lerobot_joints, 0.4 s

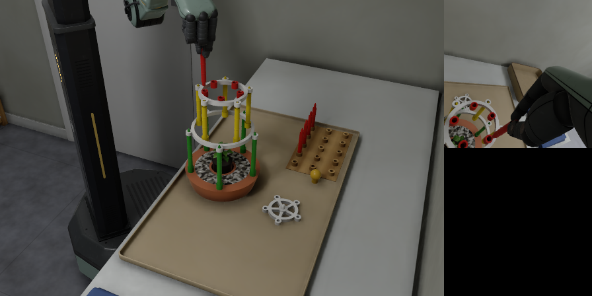R joints 91 21 123 3 -103 -2, 106 -547 420, 2 -5 -100, 6 -100 5, 0, tips 19 44 149, 22 66 150, 8 54 75, -14 51 68. Torso joints 825. Base. Camera -276 -1494 907, 33 72 -60, 91 -41 0
{"j1.pos": 90.6, "j2.pos": 20.6, "j3.pos": 122.7, "j4.pos": 3.2, "j5.pos": -103.4, "j6.pos": -1.8, "grip.pos": 0, "thumb_x.pos": 19.3, "thumb_y.pos": 44.5, "thumb_z.pos": 148.6, "index_x.pos": 21.9, "index_y.pos": 65.6, "index_z.pos": 150.3, "middle_x.pos": 8.3, "middle_y.pos": 54.1, "middle_z.pos": 75.5, "ring_x.pos": -13.8, "ring_y.pos": 51.3, "ring_z.pos": 67.6, "t1.pos": 825.1, "forward.pos": 0.0, "left.pos": 0.0, "turn_left.pos": 0.0}

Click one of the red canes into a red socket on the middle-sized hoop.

{"j1.pos": 89.9, "j2.pos": 18.7, "j3.pos": 121.6, "j4.pos": 2.3, "j5.pos": -100.7, "j6.pos": -1.8, "grip.pos": 0, "thumb_x.pos": 21.3, "thumb_y.pos": 52.5, "thumb_z.pos": 146.6, "index_x.pos": 22.8, "index_y.pos": 58.4, "index_z.pos": 148.3, "middle_x.pos": 8.2, "middle_y.pos": 54.1, "middle_z.pos": 75.3, "ring_x.pos": -14.0, "ring_y.pos": 50.5, "ring_z.pos": 68.3, "t1.pos": 825.1, "forward.pos": -0.1, "left.pos": 0.0, "turn_left.pos": 0.0}
